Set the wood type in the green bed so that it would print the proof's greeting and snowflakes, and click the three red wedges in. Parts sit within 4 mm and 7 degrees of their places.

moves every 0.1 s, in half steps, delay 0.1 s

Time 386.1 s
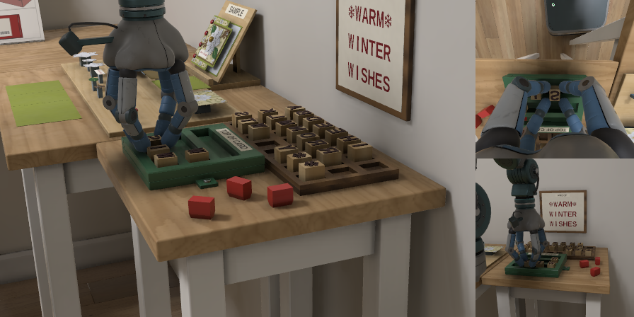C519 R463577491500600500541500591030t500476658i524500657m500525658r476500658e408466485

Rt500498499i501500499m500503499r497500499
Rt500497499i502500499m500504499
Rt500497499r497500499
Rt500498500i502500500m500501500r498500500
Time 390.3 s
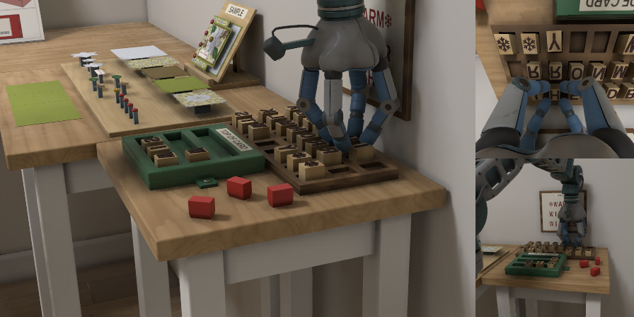C519 R530579488507600503543494590030t500475658i525500658m500524657r475500658e455496486

hold
hold
R501484498
R498468499t500501499i499500499
R489460501
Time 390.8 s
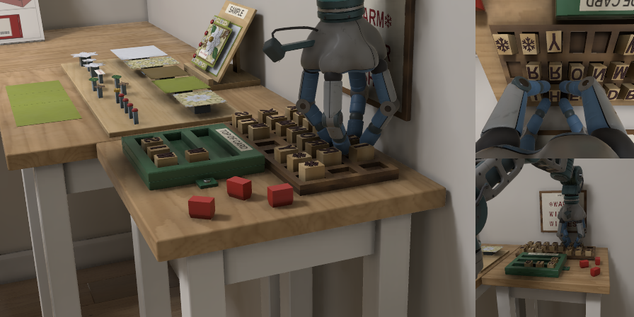C519 R530577488508600503543494590030t500475658i525500658m500524657r475500658e455495486

R478464505
R452476510t500501500m500500501
R428488514r501500499
R409494517
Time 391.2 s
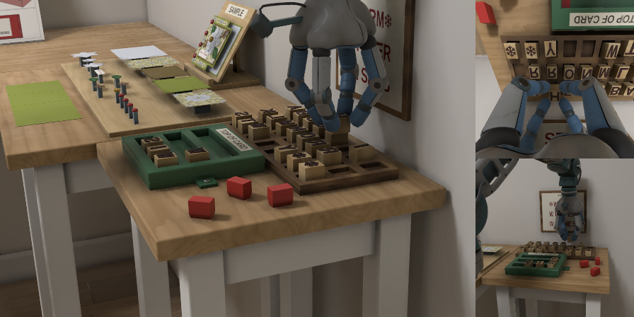C519 R522571489508600503543494590031t500475657i525500657m500525658r475500658e446484487

R400498517500498500500m500499500e422440496
R396500518t500501500m500499499
R394500517
R393500519
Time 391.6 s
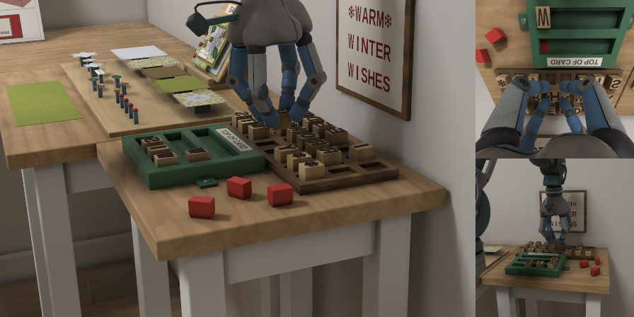C519 R501570493509600503542494590030t500476658i525500657m500525658r476500657e428472486

R393500519
R396500518i498500500
R397502520r501500500
R404506518t500502499m500499499
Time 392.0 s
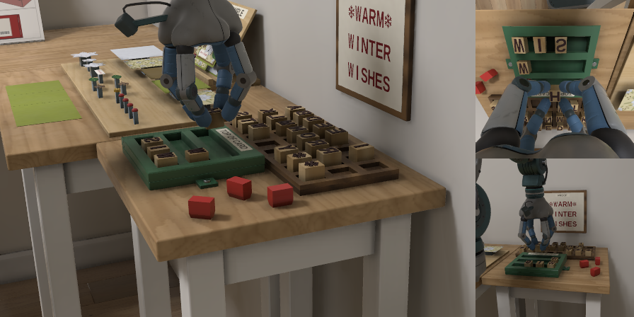C519 R478570497509600503542494590030t500476658i525500657m500525658r476500657e410466486

R415508515
R439510511
R458512510
R476514506t500501500m500498500
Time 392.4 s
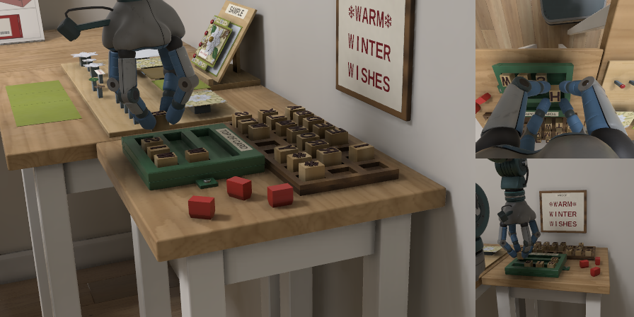C519 R462572500509600503542494590030t500476657i524500658m500525657r476500657e399465485

R489512503
R496508501
R498504499r501500500
Ri498500499
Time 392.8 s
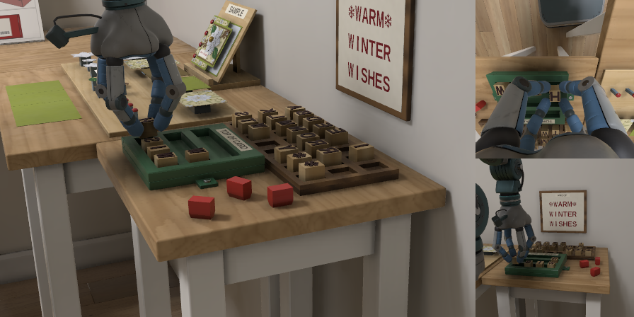C519 R460574500508600503542494590030t500476658i524500658m500525658r476500657e399465485

Rm500498499
hold
hold
R501502498t500501499m500498499
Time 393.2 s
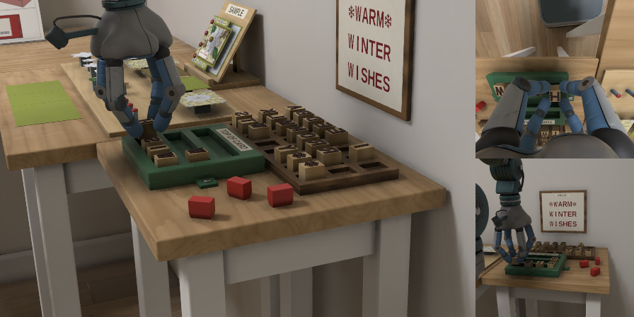C519 R460574500508600503542494590030t500476658i524500658m500524658r476500658e399465485

R501506498
R498508499
R500508500
R500508500
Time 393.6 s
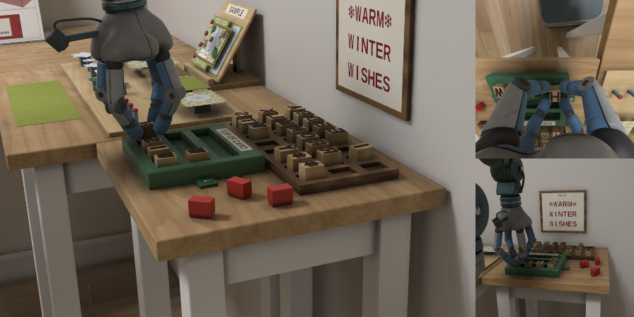C519 R459576500508600503542494590030t500476657i524500658m500524657r476500658e400465485

R500506500t500501500
hold
hold
hold
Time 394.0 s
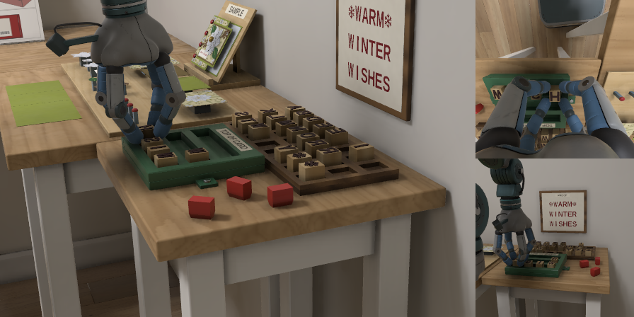C519 R459577500508600503542494590030t500476657i524500658m500524657r476500658e401465486

Rt500497500i502500499m500501500r497500500
Ri503500499m500502500
Rt500497499r497500499
Rt500499500i502500500m500502500r498500500
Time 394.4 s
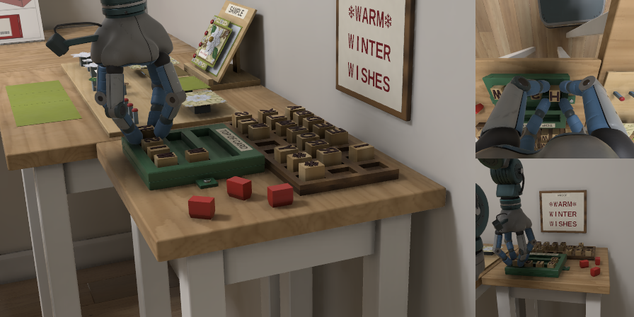C519 R459577500508600503542494590033t500473657i526500657m500525657r473500658e401465486

Ri501500501m500502500r499500500
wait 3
R500494500
R500482500
R509474498
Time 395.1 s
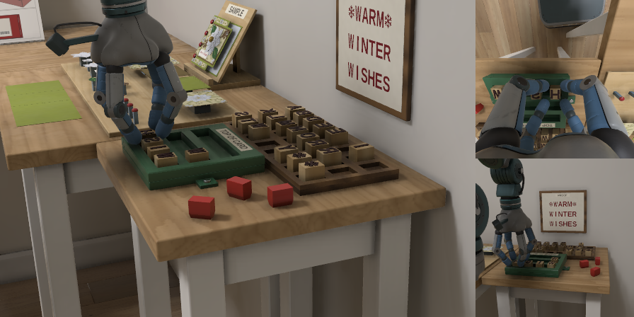C519 R459576500508600503542494590036t500473657i528500658m500527657r472500657e399465485

R527474499
R546482498t500503499i496500499m500496499r504500499
R563490498t500512495i481500492m500482492r518500492
R575496497t500505498i493500497m500493497r507500497
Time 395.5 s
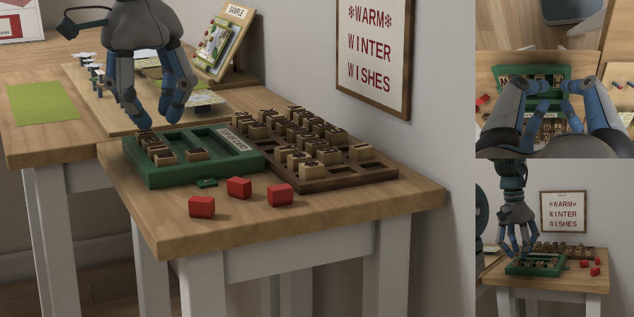C519 R467571500508600503542494590033t500474657i526500657m500526657r474500657e405466486

R586498496501500498500t500513494i479500490m500480490r521500490
R592500496t500498501i501500501m500501501r499500501
R595500494t500507497i489500495m500489495r511500495
R596500497t500491505i513500507m500512507r487500507
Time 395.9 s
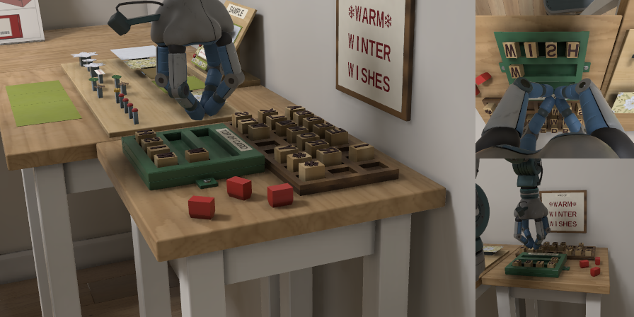C519 R486571499508600503542494590011t500483653i512500652m500513652r487500652e422469488

R596500497501500496500t500493504
R594500496i513500505
R595500494m500506502r494500502
R590500495
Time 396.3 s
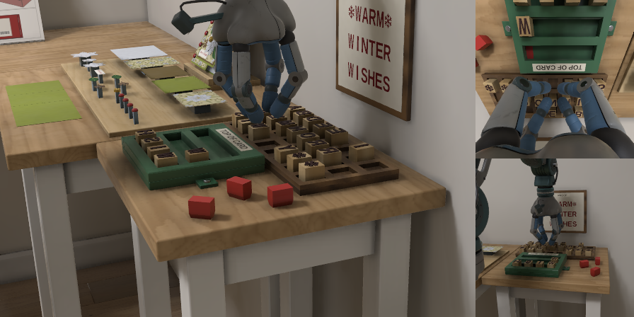C519 R506570498508600504542493590027t500476657i523500657m500523657r477500657e438478489

R583500497
R569500498
R550500497
R534502497
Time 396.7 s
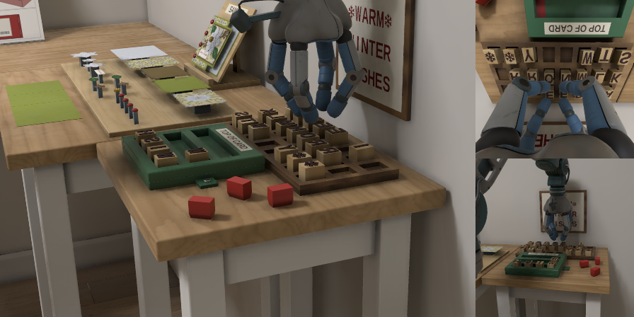C519 R523571497508600503542493590029t500476657i524500657m500524657r476500657e449487490

R519502499
R510504503
R504502501
hold
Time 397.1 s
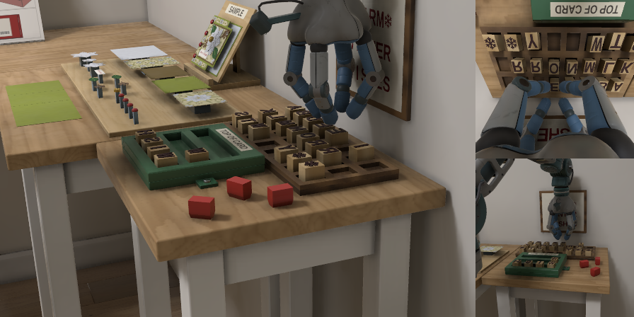C519 R527572497509600504542493590029t500476657i525500657m500524657r476500657e451490490

hold
R500500500
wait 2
R500514500501500498500
R500528500
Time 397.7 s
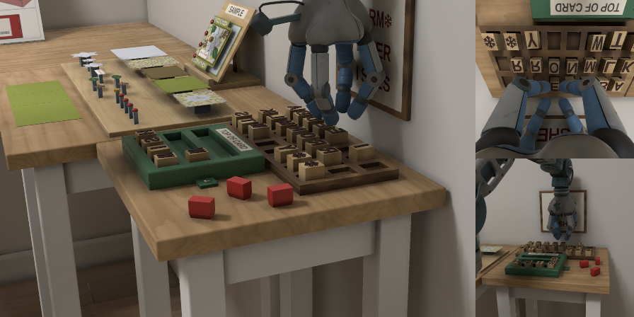C519 R527573497510599504542492590029t500476657i525500657m500524657r476500657e451490490

R498532499
R500526500
R500520500
R499514502i500500501
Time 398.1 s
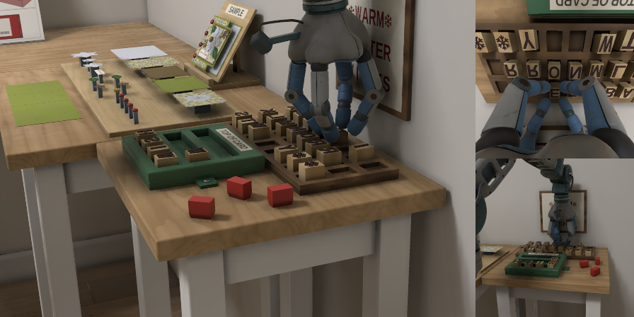C519 R527578497510599504542492590030t500475658i525500657m500524657r476500657e452491490

R499508502
hold
Ri499500500
Ri499500500
R500498500
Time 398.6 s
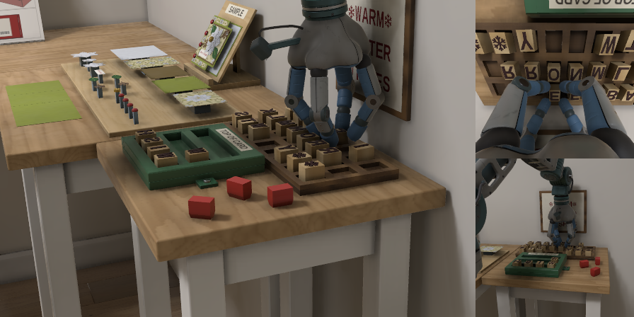C519 R527579497510599504542492590030t500475658i525500658m500524657r475500657e452491490

R500484500t500501500
R500468500
R489462501t500501499i498500499
R476466504
